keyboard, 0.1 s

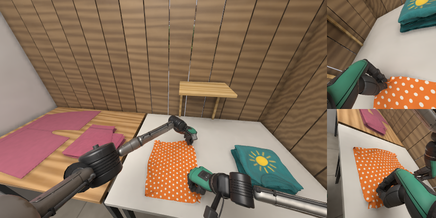R 120 523 214, -3 100 2, -61 -3 79, 0, tips 14 46 120, 21 50 125, 4 47 123, -13 51 121, -28 53 109. L 152 523 461, 0 100 0, -82 0 -57, 0, tips 16 -39 125, 22 -52 126, 5 -51 126, -13 -47 122, -28 -49 109. Base. Camera 1369, -1 52 85, 100 1 0

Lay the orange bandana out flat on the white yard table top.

R> d1 s2 q2 thumb -1 -8 2 index 1 8 3 middle -1 7 1 ring 0 4 1 little -1 4 1
